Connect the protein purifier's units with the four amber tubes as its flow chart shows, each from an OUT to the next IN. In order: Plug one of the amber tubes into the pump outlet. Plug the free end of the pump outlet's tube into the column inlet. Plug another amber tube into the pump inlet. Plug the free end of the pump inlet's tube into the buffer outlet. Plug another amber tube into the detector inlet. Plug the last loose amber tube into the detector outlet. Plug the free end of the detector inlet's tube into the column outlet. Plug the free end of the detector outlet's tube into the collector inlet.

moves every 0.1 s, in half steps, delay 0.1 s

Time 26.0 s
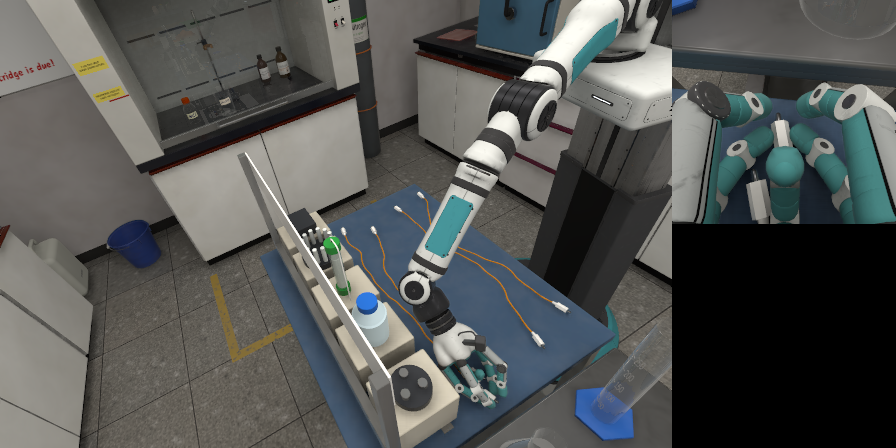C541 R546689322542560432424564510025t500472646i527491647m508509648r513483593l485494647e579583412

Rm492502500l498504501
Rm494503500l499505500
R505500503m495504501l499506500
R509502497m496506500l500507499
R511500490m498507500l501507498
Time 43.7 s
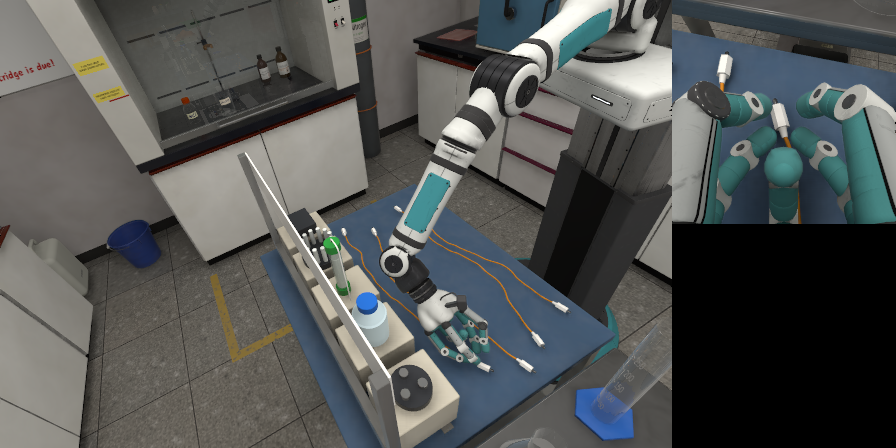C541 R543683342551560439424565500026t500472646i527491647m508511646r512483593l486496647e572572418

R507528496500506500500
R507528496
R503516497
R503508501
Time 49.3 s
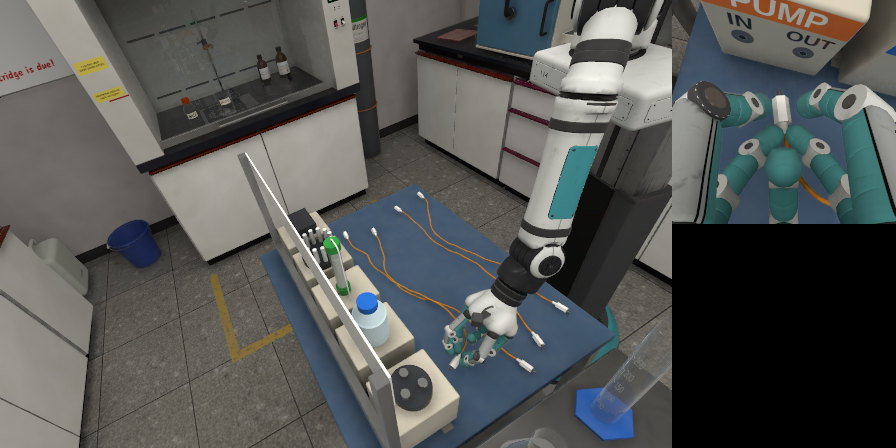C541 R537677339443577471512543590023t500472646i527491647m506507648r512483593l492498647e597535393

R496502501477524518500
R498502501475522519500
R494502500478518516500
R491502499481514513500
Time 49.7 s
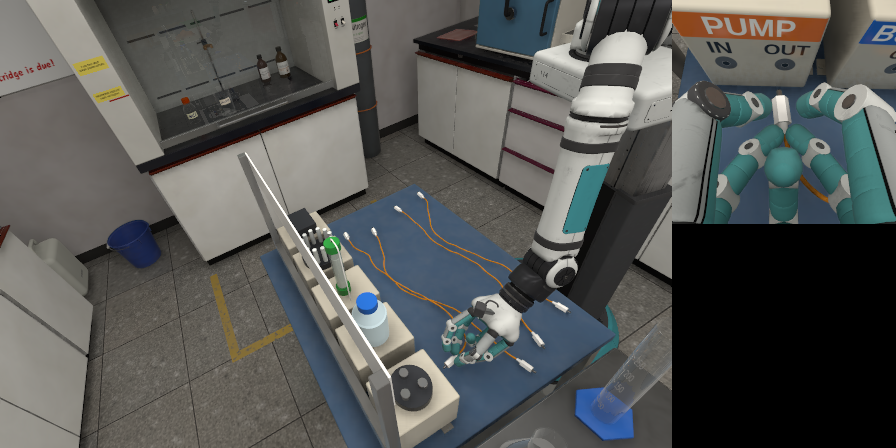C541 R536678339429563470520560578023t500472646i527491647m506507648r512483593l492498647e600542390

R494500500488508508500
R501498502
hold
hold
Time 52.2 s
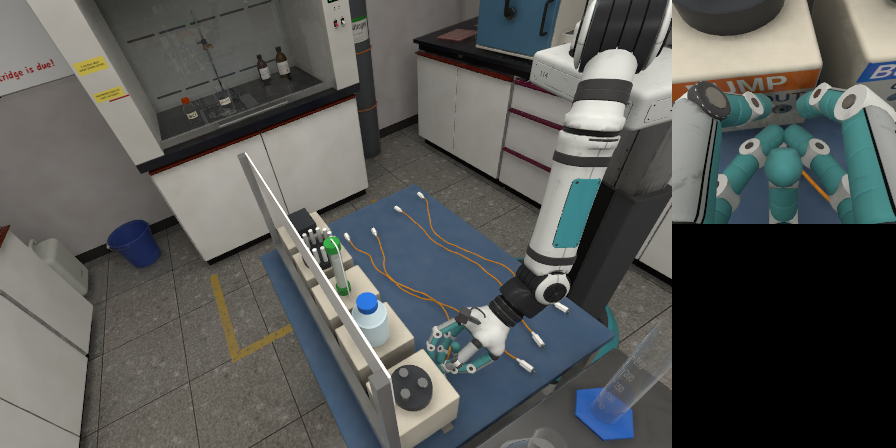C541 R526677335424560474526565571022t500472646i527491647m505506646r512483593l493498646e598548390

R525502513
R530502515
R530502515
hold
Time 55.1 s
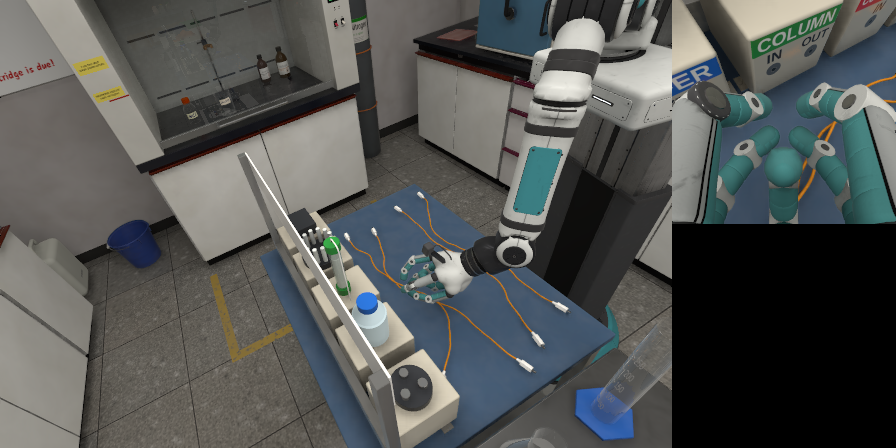C541 R517671382422560520559558556025t500472646i527491647m507510646r512483593l489496647e590538398

R454508585501536504500
R456508582501536502500
R455504580499534503500
R456506582499534503500
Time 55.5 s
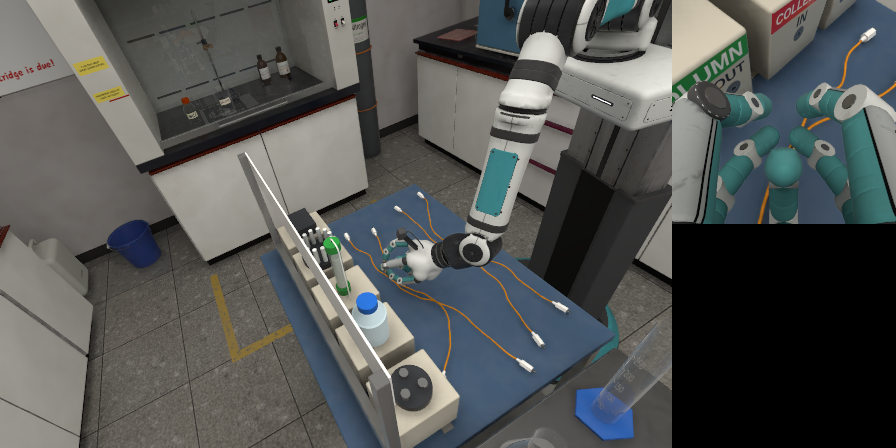C541 R507673400430558540571559539025t500472646i527491647m507510646r512483593l489496647e582543404

R456504582497536503500
R457506580495536504500
R456506578495534504500
R458508577495534504500
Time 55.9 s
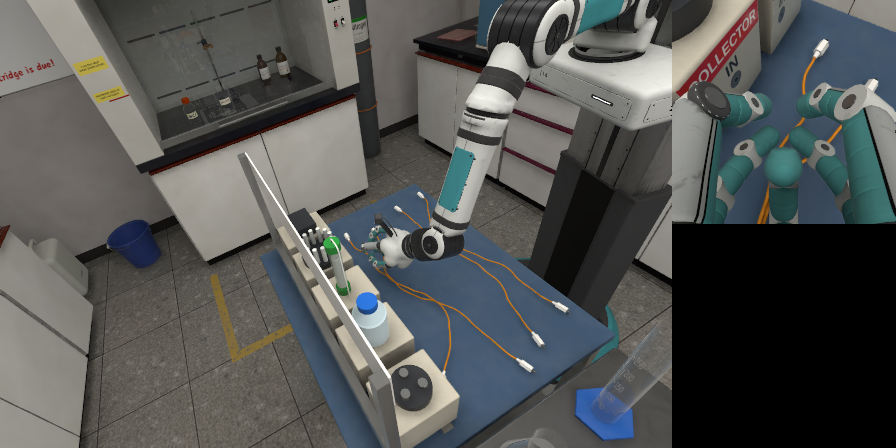C541 R497674418441558556577561517025t500472646i527491647m507510646r512483593l489496647e574549412

R458510575493532504500
R462516570493526504500
R470520561495520504500
R480524540497512503500
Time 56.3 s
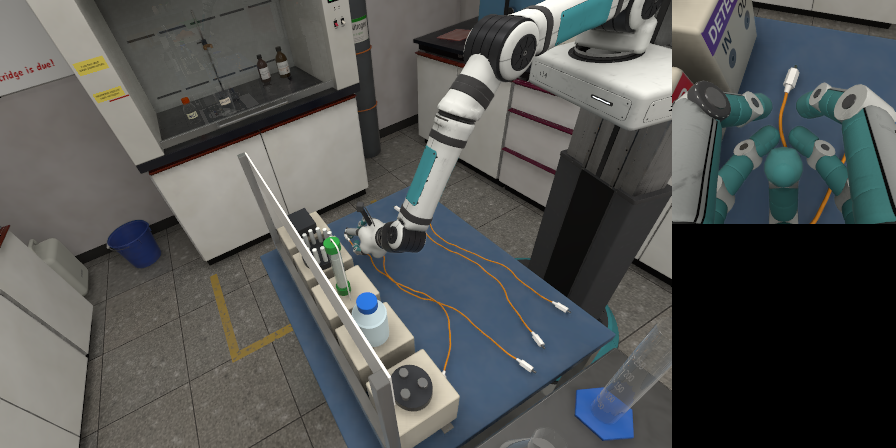C541 R488677434454560566577563496025t500472646i527491647m507510646r512483593l489496647e568556421

R491526522499506503500
R497518511
hold
hold
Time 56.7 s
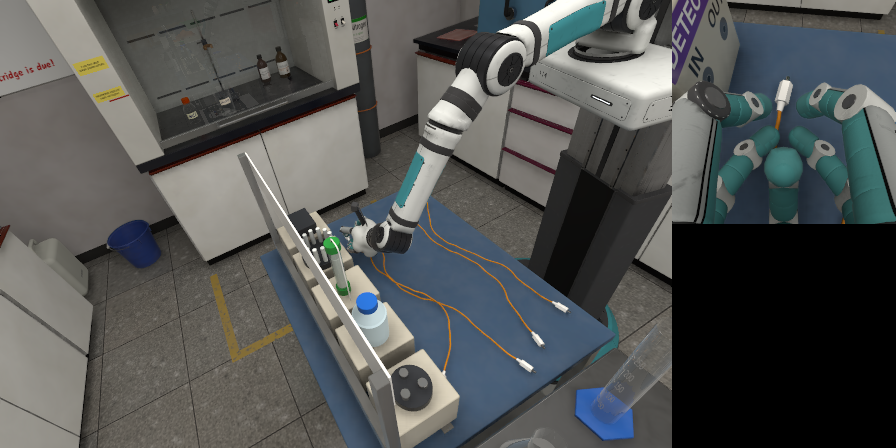C541 R485683440458560568576564490025t500472646i527491647m507510646r512483593l489496647e567563425

hold
R491504516498490501500
R480510528498480501500
R479518532501482502500
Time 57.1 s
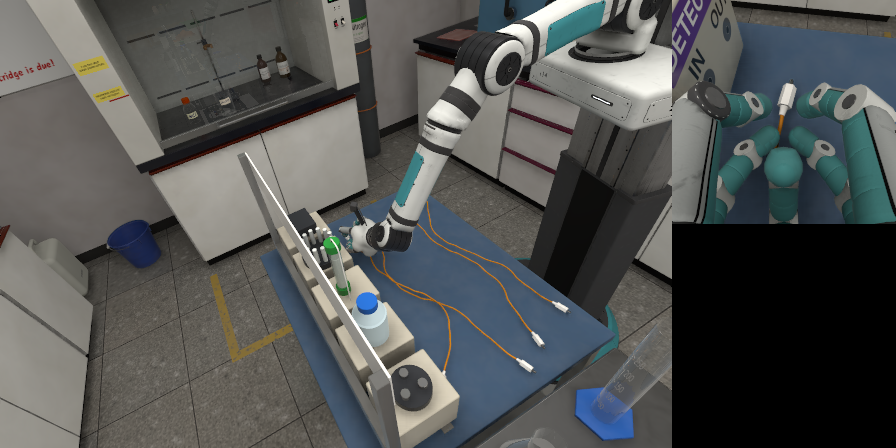C541 R483684442454560565576564494025t500472646i527491647m507510646r512483593l489496647e566563426

R485522526501490502500
R492520515
R496514508
hold
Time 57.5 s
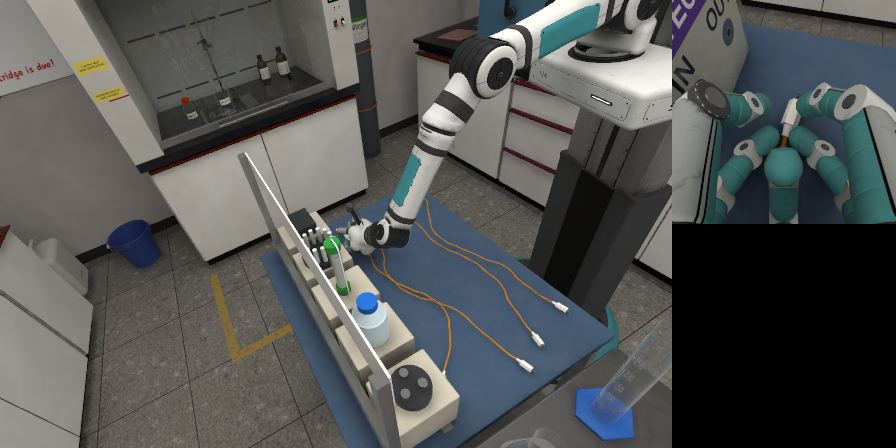C541 R480688446450560562576565499025t500472646i527491647m507510646r512483593l489496647e565566429

hold
hold
hold
Rm498496499l505502498
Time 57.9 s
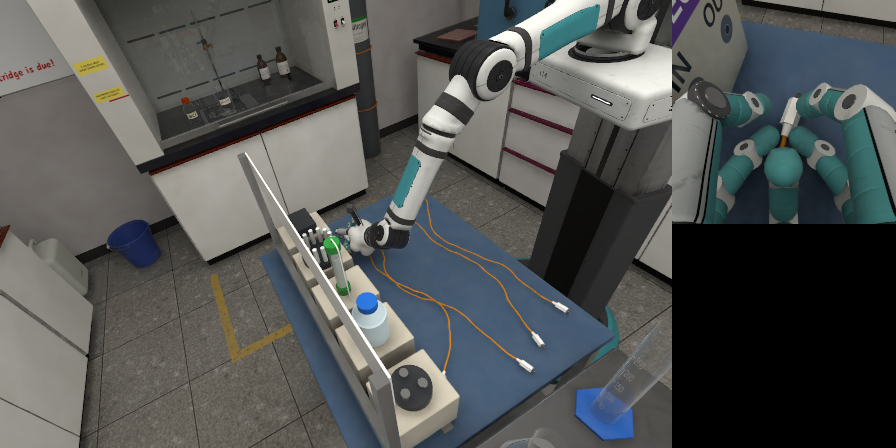C541 R479689446450560562576565499025t500472646i527491647m507510646r512483593l489496647e565567430

hold
Rm497496499
Rl505501498
Rm496497499
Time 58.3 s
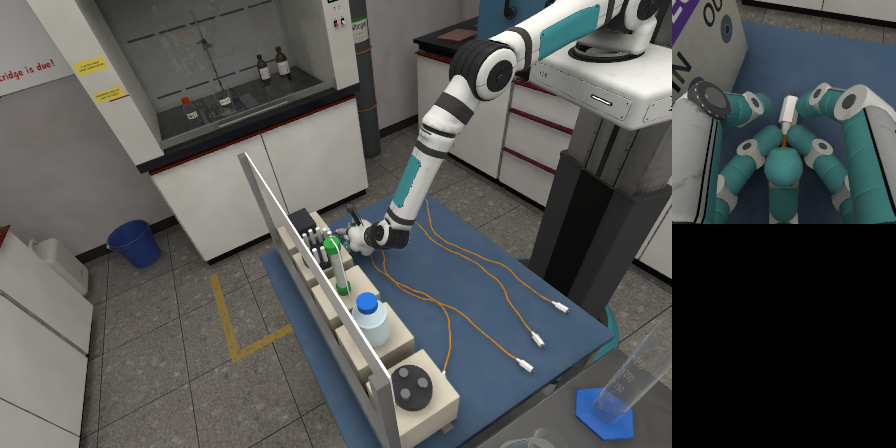C541 R479689446450560562576565499023t500472646i527491647m506508647r512483593l492497646e565567430

Rl505502499
Rm495497498
Rm493495496l505504497
Rm492494495l506504496
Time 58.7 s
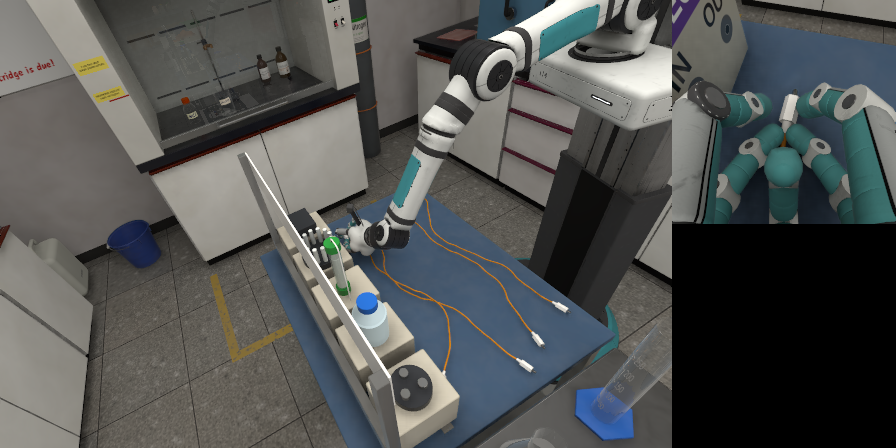C541 R479689446450560562576565499023t500472646i527491647m506507647r512483593l493497647e565567430

hold
hold
R503490503
R506478504
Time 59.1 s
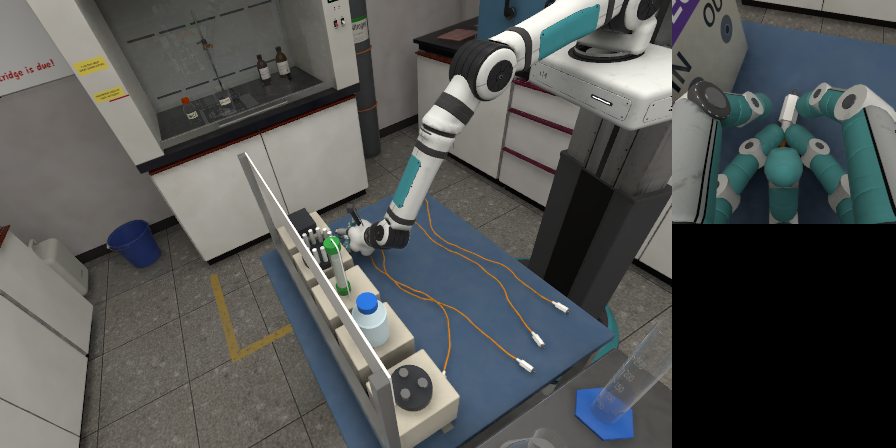C541 R480689446450560562576565499022t500472646i527491647m505507647r512483593l493497647e565567430

R506470504
R506470504
R506480504
hold
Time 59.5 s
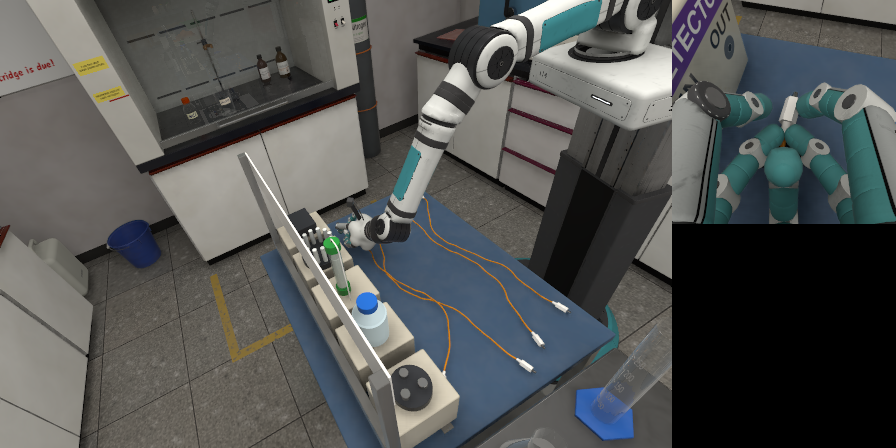C541 R480683446449560562576565499022t500472646i527491647m505507647r512483593l493497647e564561430

hold
hold
hold
R511476496501496497500
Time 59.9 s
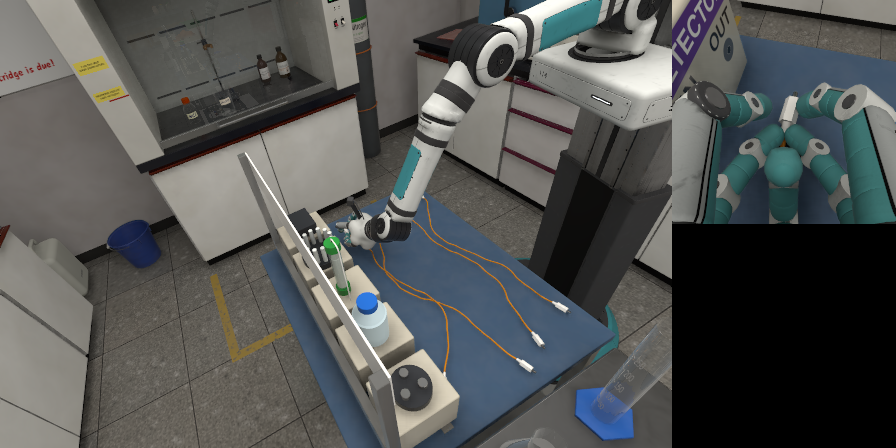C541 R481683447450560562576565499022t500472646i527491647m505507647r512483593l493497647e564560430

R524456490503492495500
R538446475506482494500
R546450461511474494500
R548460448511468496500
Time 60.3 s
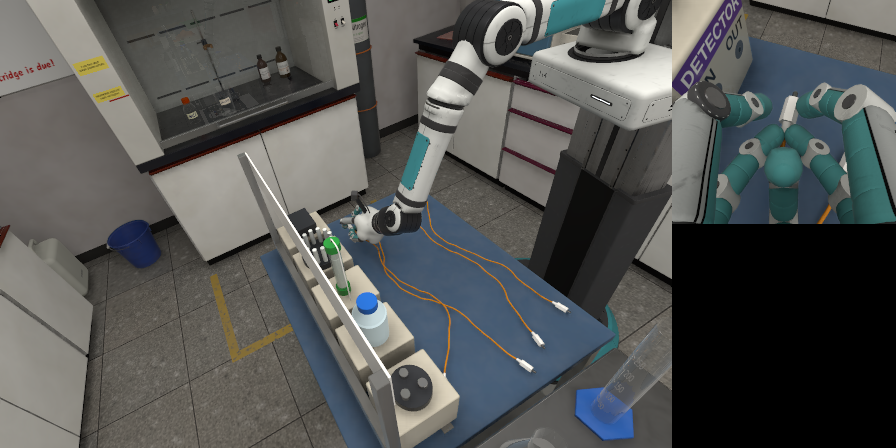C541 R486674442446560559578562509022t500472646i527491647m505507647r512483593l493497647e566550427

R549472444509466497500
R547484438507464496500
R544490437507464496500
R544496435505466496500
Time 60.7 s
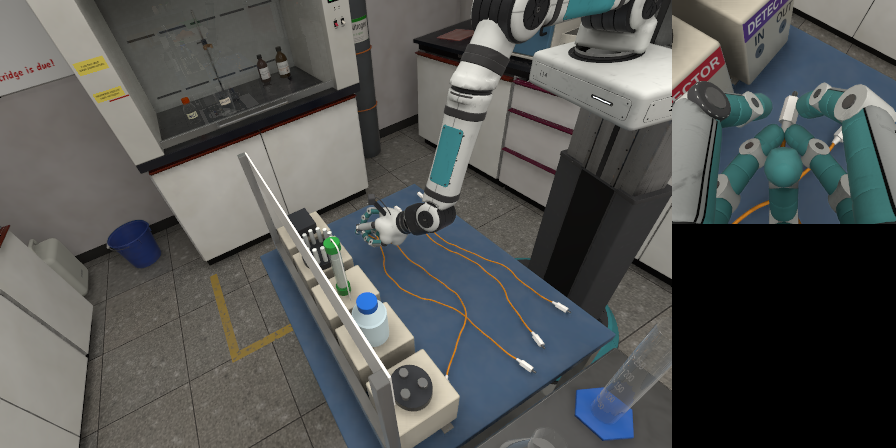C541 R496669428433558547574559533022t500472646i527491647m505507647r512483593l493497647e571539420

R543498433503466497500
R542498431501464497500
R542498431501464497500
R544498430501464497500
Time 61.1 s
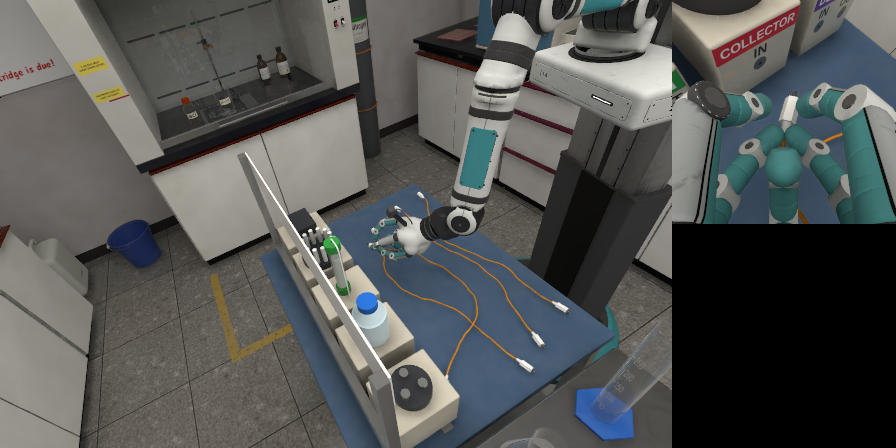C541 R505669413424558530563556553022t500472646i527491647m505507647r512483593l493497647e576536413

R546500428499462498500
R545500426497462499500
R543500427497464497500
R545498426495464497500
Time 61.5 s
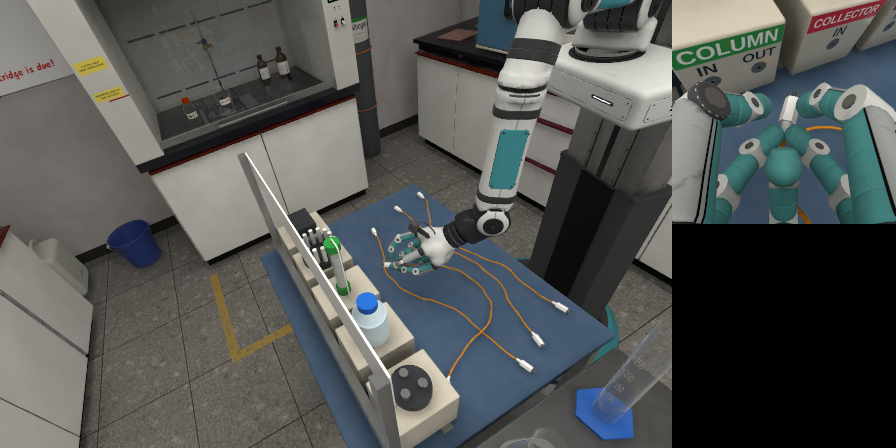C541 R515669396420559508547555569022t500472646i527491647m505507647r512483593l493497647e582533407

R546498423495464497500
R546498423495464497500
R546498423493464498500
R547500421492464496500
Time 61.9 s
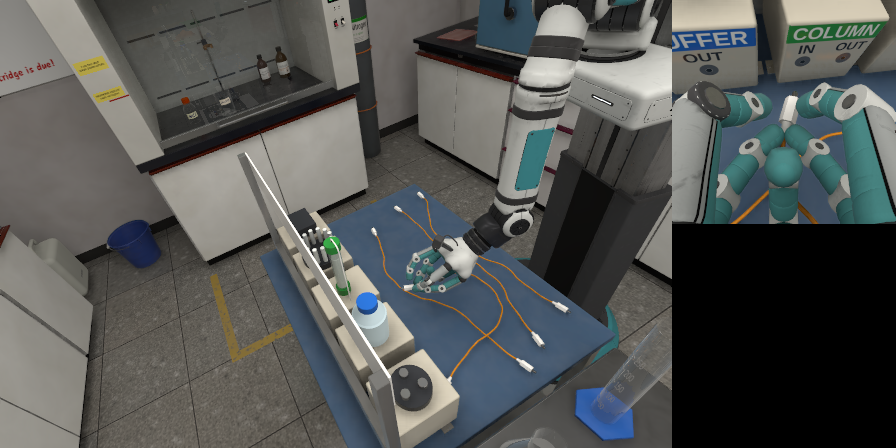C541 R524669378422560484528557577022t500472646i527491647m505507647r512483593l493497647e587532403

R547500419492464496500
R544500418491464497500
R540502417489464497500
R531508416489466499500
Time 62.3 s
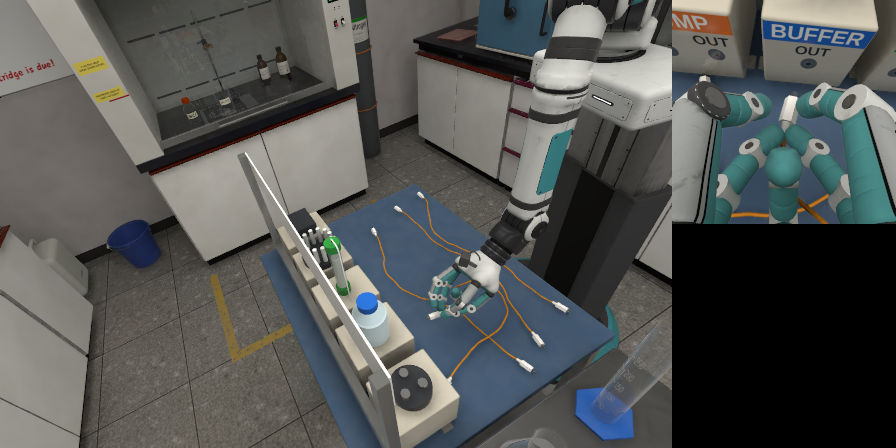C541 R535670359431561461509561579022t500472646i527491647m505507647r512483593l493497647e591532399

R518516420489472499500
R499522433490482501500
R484526451491492505500
R478522472493498504500
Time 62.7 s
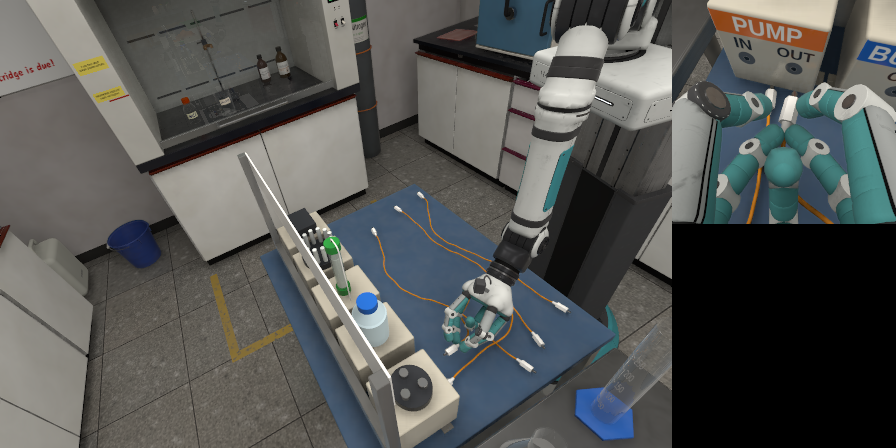C541 R537674342438557446495566575022t500472646i527491647m505507647r512483593l493497647e591538396

R478516486494500502500
hold
R496500501
hold
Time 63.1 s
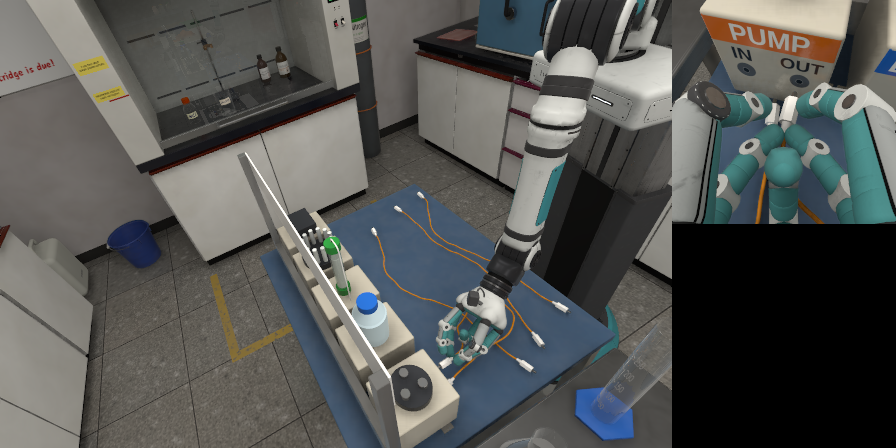C541 R533677339438554444494568573022t500472646i527491647m505507647r512483593l493497647e590545396

hold
R493500498499502503500
R485502494499504504500
R487500494499504503500
R492498496
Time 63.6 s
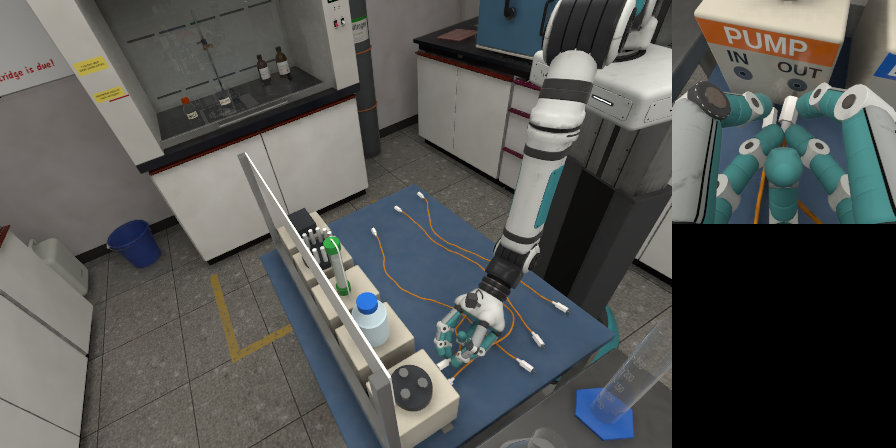C541 R531678338436553445494568573022t500472646i527491647m505507647r512483593l493497647e590547396

R496496499
R496496499
R493496498
R493496498
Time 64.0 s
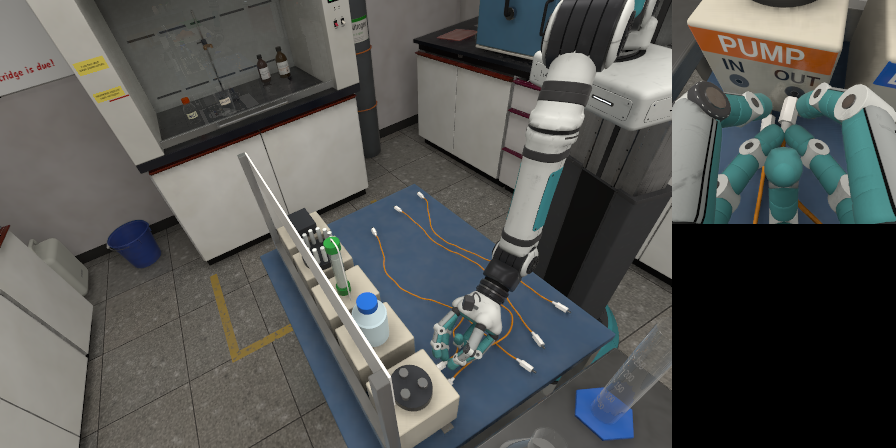C541 R530678337435553445494569572022t500472646i527491647m505507647r512483593l492498647e590547396

Rm500497498l502500498
Rm501496498l502499498
Rm502495498l503499498
Rm500494497l506500496
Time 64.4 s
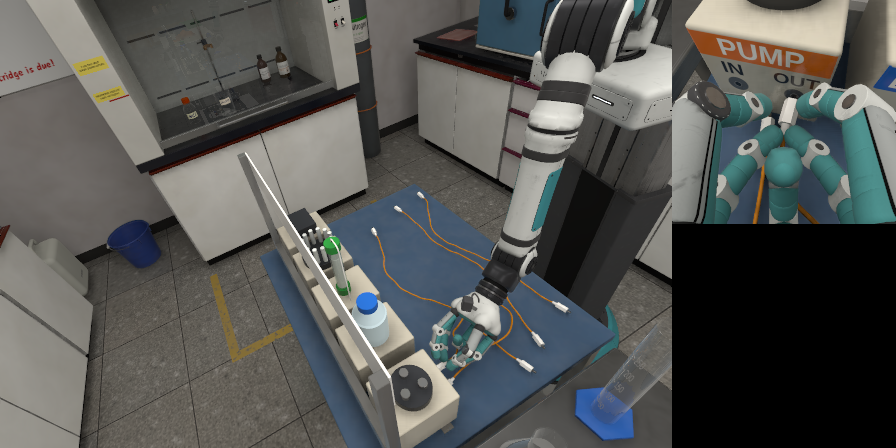C541 R529678337436553445494569573022t500472646i527491647m505507647r512483593l491497647e590548396

Rm499498498l503501499
Rm498500499l501501500
Rm497502500
hold
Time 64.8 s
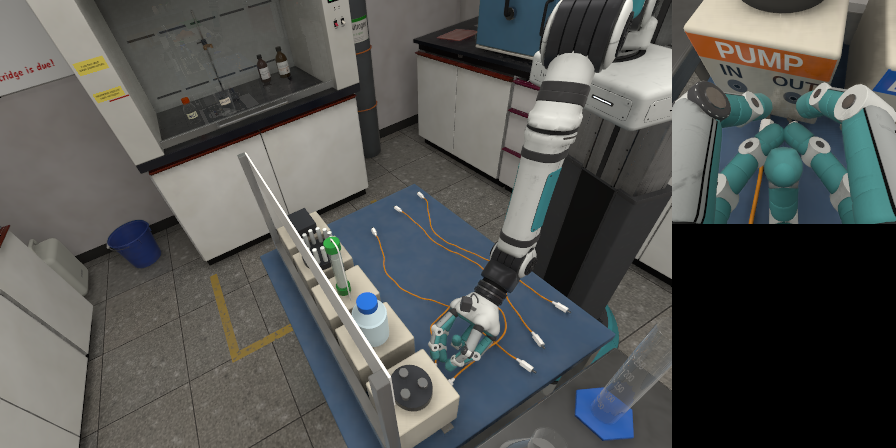C541 R529678337435553445494569572021t500472646i527491647m505504645r512483593l494497646e590548396

R506498504
R513498508l501501499
R518498511
R521498512
R516498509
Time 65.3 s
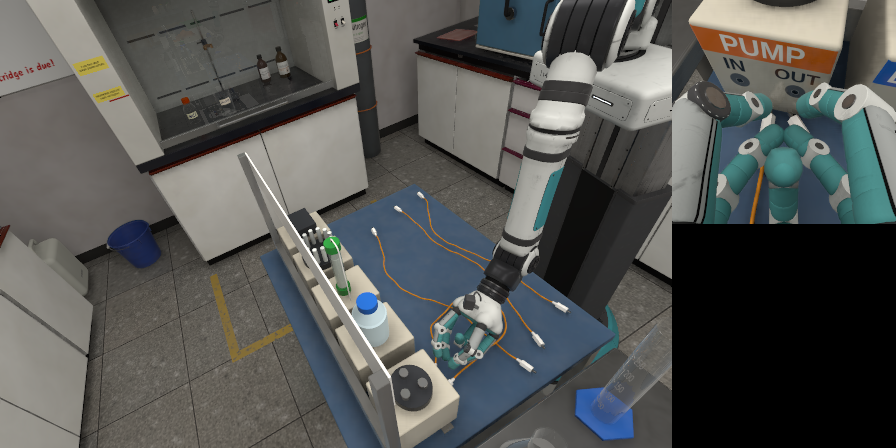C541 R531678338435553445494569572022t500472646i527491647m504506646r512483593l493497646e590547396

hold
hold
Rm503504501l496499501
Rl495499501
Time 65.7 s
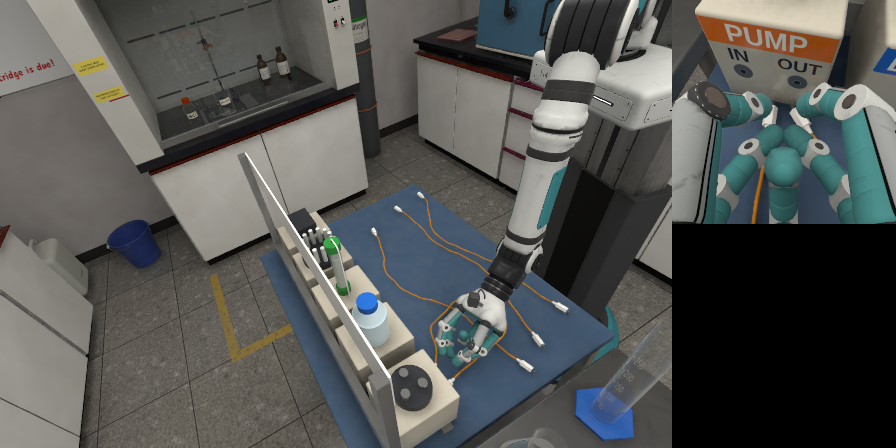C541 R533678339435553445494569572022t500472646i527491647m504506646r512483593l493497646e591547395

hold
hold
hold
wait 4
R515476508502504499500
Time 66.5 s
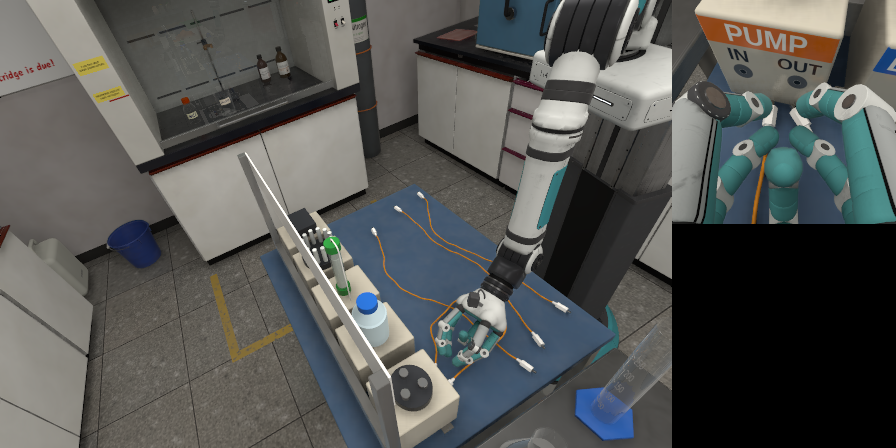C541 R533678339435553445494569572025t500472646i527491647m507510647r512483593l488496647e591547395

R524458515503506497500
R513468525504508494500
R492496534504510494500
R480524528504510494500
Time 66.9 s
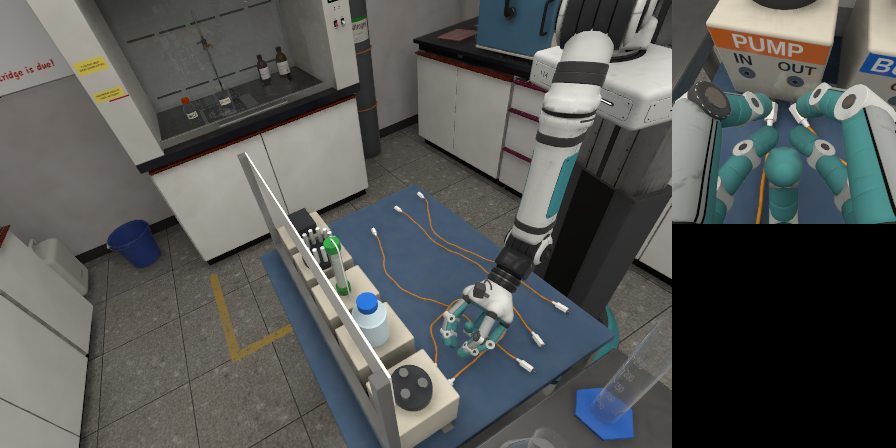C541 R536673342435555449499567574025t500472646i527491647m507510647r512483593l488496647e593539395

R478542516504508494500
R488542508503506497500
R497532505
R501516504
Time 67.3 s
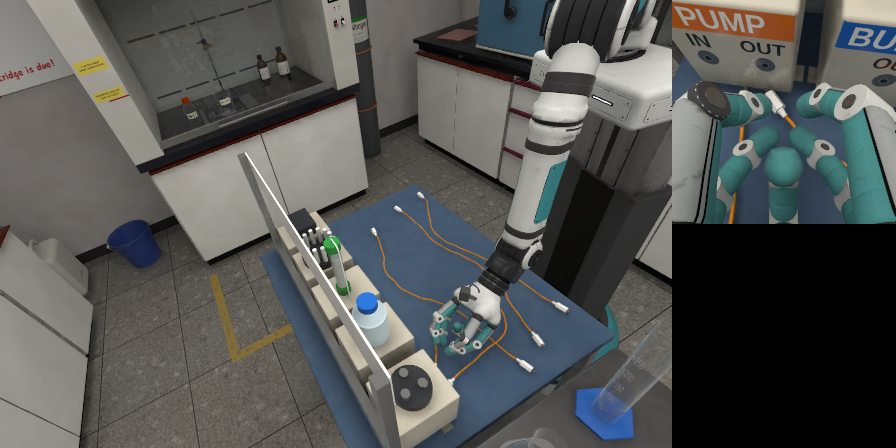C541 R531680346434559454506565576025t500472646i527491647m507510647r512483593l488496647e590545396

hold
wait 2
Rm501502500l498499500
hold
hold
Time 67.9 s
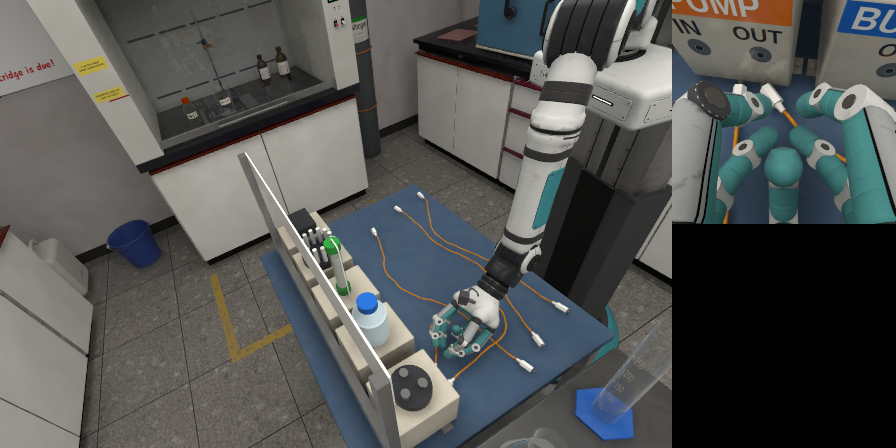C541 R531683346434559455506565576025t500472646i527491647m507510647r512483593l488496647e590547396

Rl499500500
hold
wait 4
R487504492499496498500
R472512484501492497500
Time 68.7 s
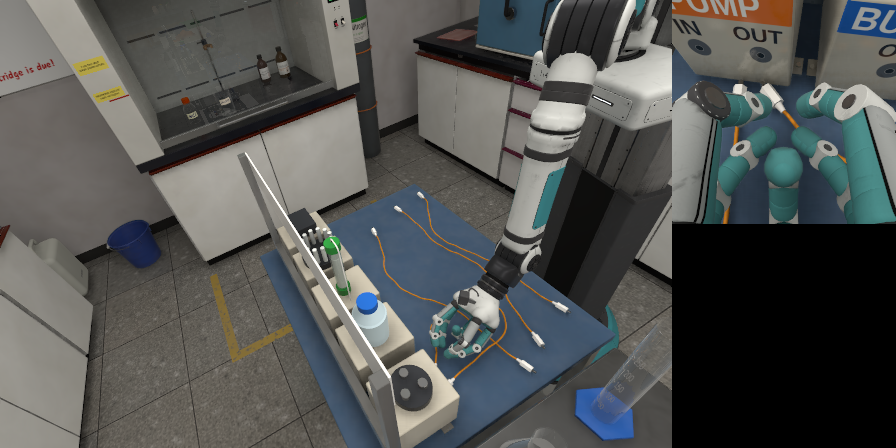C541 R531683345434559454506565576026t500472646i527491647m508512647r512483593l486496647e590547396

R470520487501492497500
R478522491
R487518494
R497512497
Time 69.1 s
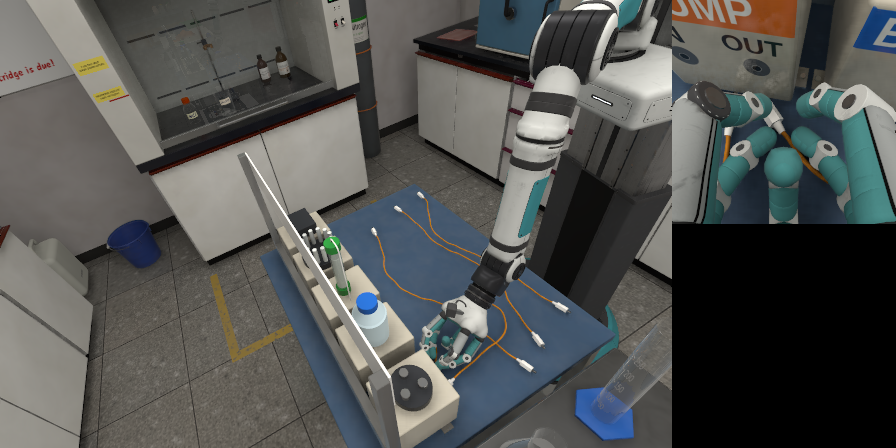C541 R525688342437561452503564577026t500472646i527491647m508512647r512483593l486496647e587552398

R501506502
hold
Rm499501500
R501498502500498500500m499502500l498502501
